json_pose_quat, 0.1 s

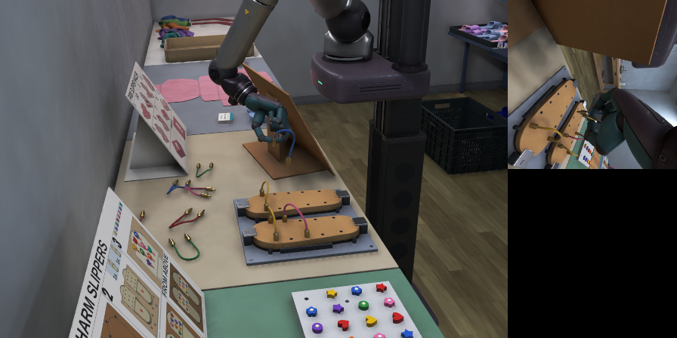R 301 197 176, 1 66 -75, -100 0 -1, 0, tips 18 35 106, 19 56 108, 6 45 62, -10 43 56, -22 42 51. Base. Camera 495 1451 689, -10 -90 -42, -99 13 -4
{"arm": {"position": [0.301, 0.197, 0.176], "rotation": [0.252, -0.662, 0.661, 0.247], "gripper": 0.000, "thumb": [0.018, 0.035, 0.106], "index": [0.019, 0.056, 0.108], "middle": [0.006, 0.045, 0.062], "ring": [-0.010, 0.043, 0.056], "little": [-0.022, 0.042, 0.051]}, "base": [0.000, 0.000, 0.000]}

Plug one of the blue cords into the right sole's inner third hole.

{"arm": {"position": [0.252, 0.220, 0.131], "rotation": [0.252, -0.662, 0.660, 0.250], "thumb": [0.019, 0.052, 0.096], "index": [0.022, 0.040, 0.097], "middle": [0.006, 0.045, 0.063], "ring": [-0.010, 0.044, 0.055], "little": [-0.021, 0.041, 0.051]}}
